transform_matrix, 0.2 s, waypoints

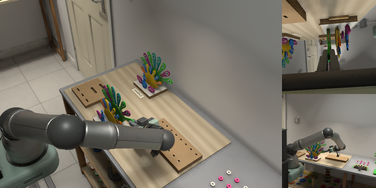R 446 -175 116, 1 91 -40, -100 2 0, 5. Camera 12 -855 971, 43 62 -65, 82 -58 0
matrix: -0.004 -1.000 0.015 0.446 -0.405 0.015 0.914 -0.175 -0.914 -0.002 -0.405 0.116; gripper: 0.005

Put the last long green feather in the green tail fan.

matrix: -0.004 -1.000 0.015 0.445 -0.405 0.015 0.914 -0.170 -0.914 -0.002 -0.405 0.114; gripper: 0.006
